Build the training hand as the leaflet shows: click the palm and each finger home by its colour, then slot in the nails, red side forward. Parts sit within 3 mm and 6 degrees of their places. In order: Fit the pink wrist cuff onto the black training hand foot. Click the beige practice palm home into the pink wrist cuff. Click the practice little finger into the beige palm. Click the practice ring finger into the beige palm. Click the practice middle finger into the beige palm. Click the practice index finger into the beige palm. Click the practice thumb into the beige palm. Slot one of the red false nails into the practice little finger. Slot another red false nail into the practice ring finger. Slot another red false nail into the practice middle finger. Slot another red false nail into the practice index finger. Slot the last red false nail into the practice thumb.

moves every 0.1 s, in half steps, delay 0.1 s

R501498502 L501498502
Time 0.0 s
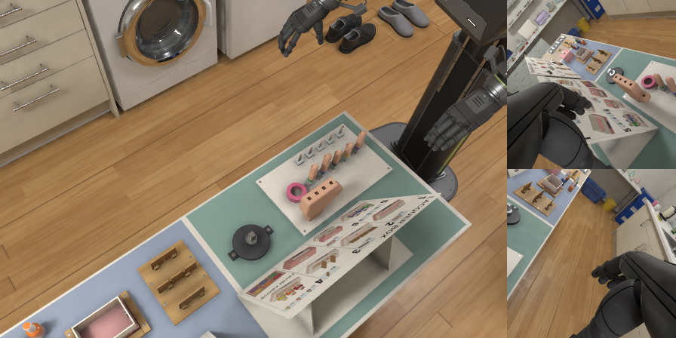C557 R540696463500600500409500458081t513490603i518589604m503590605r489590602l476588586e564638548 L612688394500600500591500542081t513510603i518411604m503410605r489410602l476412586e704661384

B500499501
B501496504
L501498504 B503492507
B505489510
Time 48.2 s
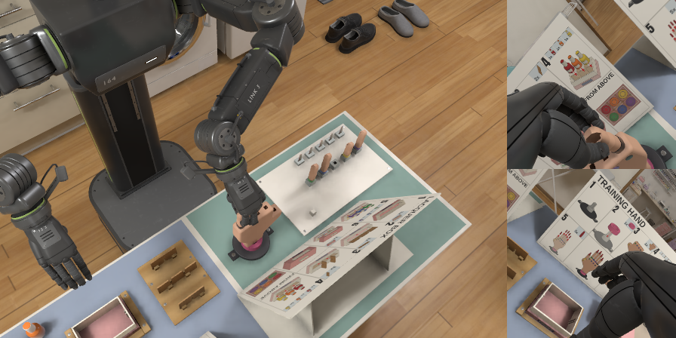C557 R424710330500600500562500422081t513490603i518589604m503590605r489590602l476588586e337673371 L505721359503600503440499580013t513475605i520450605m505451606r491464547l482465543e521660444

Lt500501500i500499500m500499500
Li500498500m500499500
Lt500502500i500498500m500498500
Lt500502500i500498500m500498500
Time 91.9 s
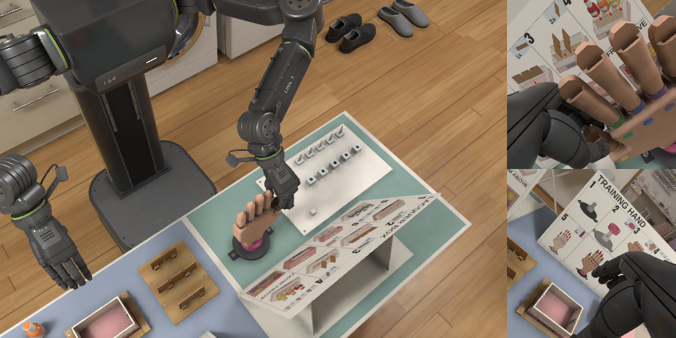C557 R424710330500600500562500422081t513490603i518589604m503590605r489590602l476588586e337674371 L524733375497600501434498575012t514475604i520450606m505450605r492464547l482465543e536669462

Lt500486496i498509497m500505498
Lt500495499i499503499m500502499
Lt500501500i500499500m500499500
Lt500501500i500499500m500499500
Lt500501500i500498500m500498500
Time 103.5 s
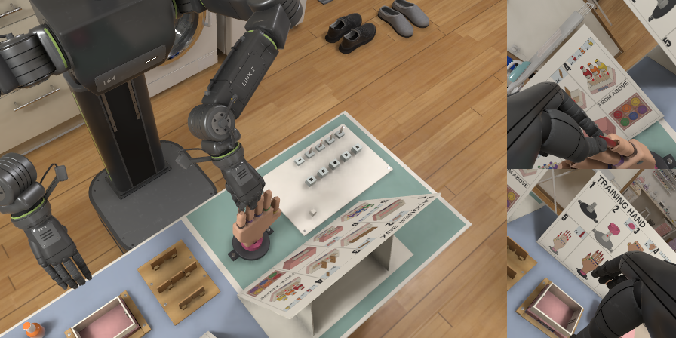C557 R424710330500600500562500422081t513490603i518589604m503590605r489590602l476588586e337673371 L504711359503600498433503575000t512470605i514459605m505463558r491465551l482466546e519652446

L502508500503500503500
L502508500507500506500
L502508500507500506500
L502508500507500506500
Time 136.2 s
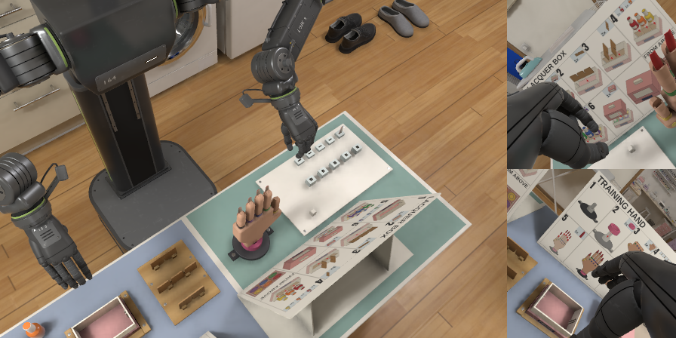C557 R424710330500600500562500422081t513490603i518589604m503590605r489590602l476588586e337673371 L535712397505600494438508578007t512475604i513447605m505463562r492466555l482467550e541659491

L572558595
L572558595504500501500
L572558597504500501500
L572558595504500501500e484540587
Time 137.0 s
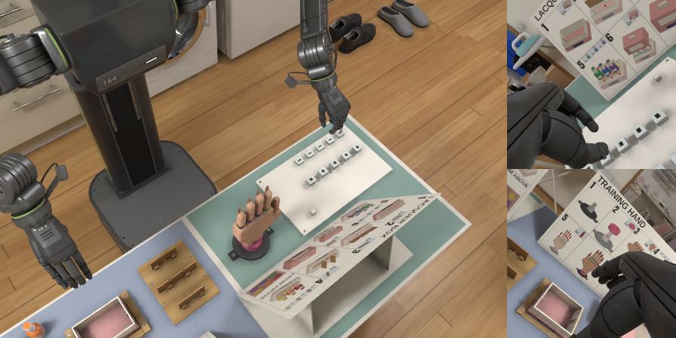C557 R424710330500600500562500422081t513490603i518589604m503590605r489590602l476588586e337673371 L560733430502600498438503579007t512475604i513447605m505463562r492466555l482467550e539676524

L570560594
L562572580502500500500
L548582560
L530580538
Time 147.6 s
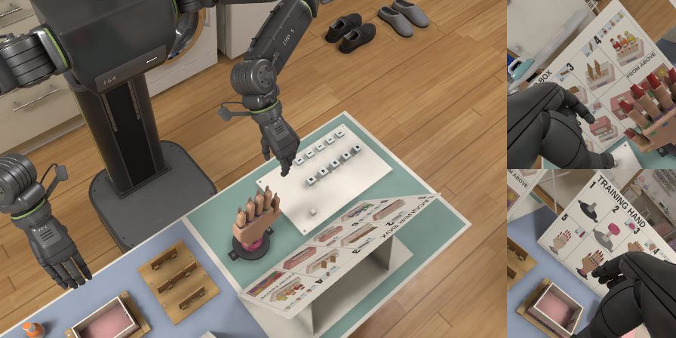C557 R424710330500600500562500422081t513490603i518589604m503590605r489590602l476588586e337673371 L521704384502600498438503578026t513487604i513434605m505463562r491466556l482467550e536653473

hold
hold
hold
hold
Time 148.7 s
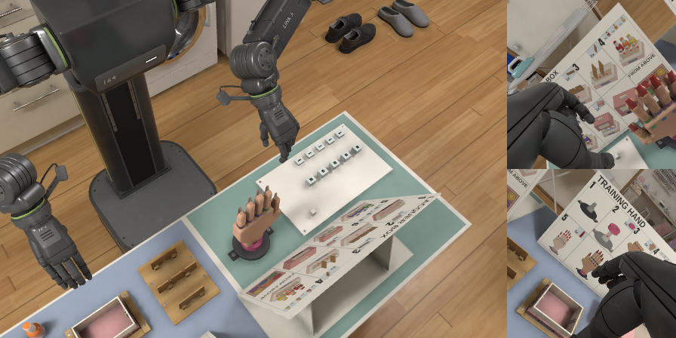C557 R424710330500600500562500422081t513490603i518589604m503590605r489590602l476588586e337673371 L521699387501600500438500578026t513487604i513434605m505463562r491466556l482467550e535648476

done
